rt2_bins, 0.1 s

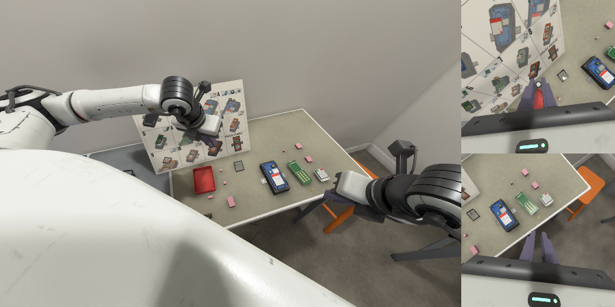R 423 -137 142, 37 10 -92, 4 -99 -10, 16. L 434 279 141, 37 4 -93, 18 -98 3, 17. Base. Head 28 52. Camera 136 36 558, 54 29 -79, 48 -88 0

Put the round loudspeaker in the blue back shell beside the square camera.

0 128 128 128 128 128 128 223 128 127 128 128 128 128 227 128 128 128 128 128
